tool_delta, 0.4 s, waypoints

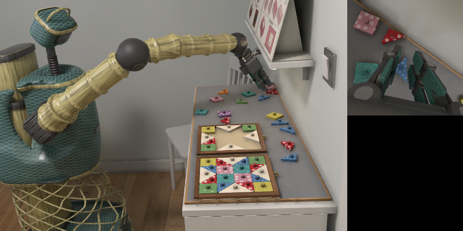R 347 551 1663, 51 85 14, 26 1 -97, 25. Base. Camera 629, -3 37 93, 100 9 0

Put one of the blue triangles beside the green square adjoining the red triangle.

R483502527500501500500 B500500500
